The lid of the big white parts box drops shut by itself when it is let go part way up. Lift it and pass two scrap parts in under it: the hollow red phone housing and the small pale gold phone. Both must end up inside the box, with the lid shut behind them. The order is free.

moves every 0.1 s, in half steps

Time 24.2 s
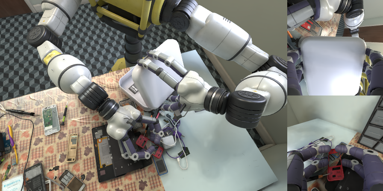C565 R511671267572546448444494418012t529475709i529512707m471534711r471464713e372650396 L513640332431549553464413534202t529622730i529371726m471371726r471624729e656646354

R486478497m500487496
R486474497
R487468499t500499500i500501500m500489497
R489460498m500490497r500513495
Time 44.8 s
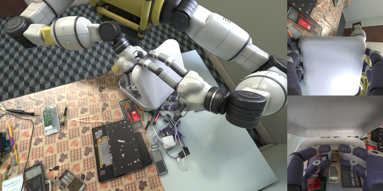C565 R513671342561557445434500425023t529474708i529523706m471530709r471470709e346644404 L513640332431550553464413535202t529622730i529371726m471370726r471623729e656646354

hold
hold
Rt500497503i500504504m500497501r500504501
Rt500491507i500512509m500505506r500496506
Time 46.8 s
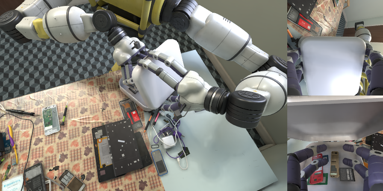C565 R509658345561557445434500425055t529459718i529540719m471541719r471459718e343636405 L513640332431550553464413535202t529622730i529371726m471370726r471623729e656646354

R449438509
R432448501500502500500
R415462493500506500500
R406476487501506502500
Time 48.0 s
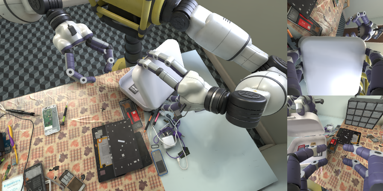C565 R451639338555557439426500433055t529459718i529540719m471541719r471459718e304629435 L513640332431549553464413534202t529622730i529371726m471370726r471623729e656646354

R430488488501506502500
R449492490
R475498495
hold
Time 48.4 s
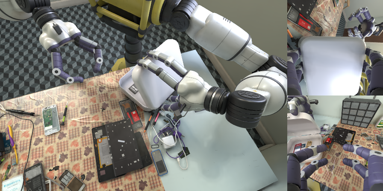C565 R442638337554557438425500434055t529459718i529540719m471541719r471459718e298629442 L513640332431550553464413535202t529622730i529371726m471370726r471623729e656646354

R502500499500502500500
R502500499
L500500500501500497500
L496502505496500493500
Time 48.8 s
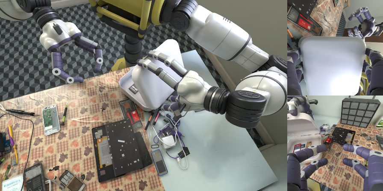C565 R442638337554557438424500435055t529459718i529540719m471541719r471459718e299629442 L513640332431550552464414535202t529622730i529371726m471370726r471623729e656645354

L489504509491500489500
L484506515486500483500
L481510519481500479500
L480512520478500476500
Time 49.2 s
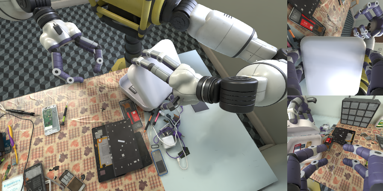C565 R442638337553557438424500435055t529459718i529540719m471541719r471459718e299629441 L509642335439565546453424545202t529622730i529371726m471370726r471623729e656632353

L480514520478500476500
L481516519479500475500
L481518519479500475500i500537512m500533511r500464510
L481518519479500478500e478400500
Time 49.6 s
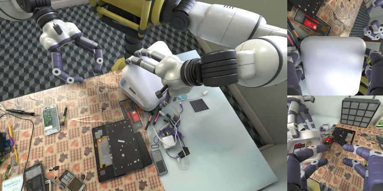C565 R442638337554557438424500435055t529459718i529540719m471541719r471459718e299629441 L505647339452581534441442556202t529622730i529371726m471371726r471623729e654607352

L482520516479500478500
L484520515479500478500
L484520515479498478500
L488522515479500478500
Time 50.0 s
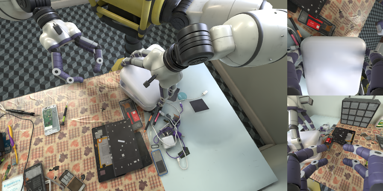C565 R442638337554557438424500435055t529459718i529540719m471541719r471459718e299629441 L503653342467592520432462563202t529622730i529371726m471371726r471623729e646583353

L487526513479500478500
L486526511477500479500
L489526512477500479500
L494522509481500481500
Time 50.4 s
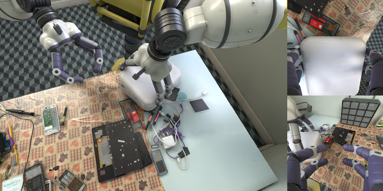C565 R442638337554557438424500435055t529459718i529540719m471541719r471459718e299629441 L501660343483599504428485568202t529622730i529371726m471371726r471623729e632560355

L493518507483502485500
L493516504486502485500
L496516505487502487500
L497518502487500492500
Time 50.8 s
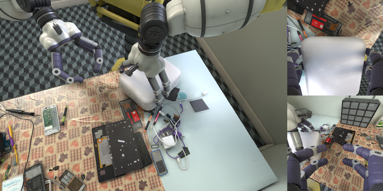C565 R442638337554557438424500435055t529459718i529540719m471541719r471459718e299629441 L500663344494600495427499569202t530622730i529371726m471371726r471624729e619545357

L499522503489500490500
L499524503489500490500t500480505i500541513m500541513r500464510e458472494
L501530502488500489500e458480487
L503532501e464488485
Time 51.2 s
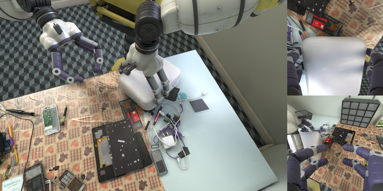C565 R442638337554557438424500435055t529459718i529540719m471541719r471459718e299629442 L500663344497600493427503569202t530624728i529373727m471373727r471626727e614543355

Le473494484
L502524503492500498500
L504516502496500500500
L503508501496500500500
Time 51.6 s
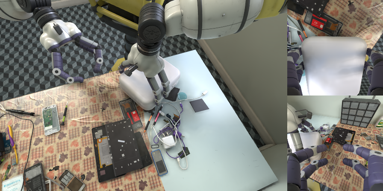C565 R442638337553557438424500435055t529459718i529540719m471541719r471459718e299629442 L500663344494600495428499569202t530624728i529374727m471374727r471626727e618548353

L503502501497500499500
L500500500497500499500
L500500500
hold
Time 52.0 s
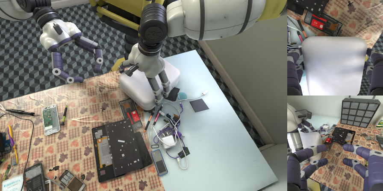C565 R442638337554557438424500435055t529459718i529540719m471541719r471459718e299629442 L500663344493600495428498569202t530625728i529374728m471374727r471626727e620550353

hold
L502482499
L502462499
L502438499
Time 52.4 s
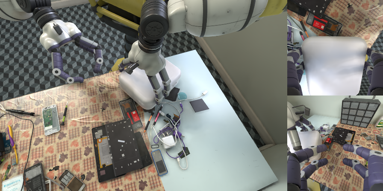C565 R442638337554557438424500435055t529459718i529540719m471541719r471459718e299629441 L500658344493600494428499569202t530625728i529374728m471374728r471627727e621549354

L506424494499498498500
L522430476501492497500
L544446457501486497500
L561470444502480499500
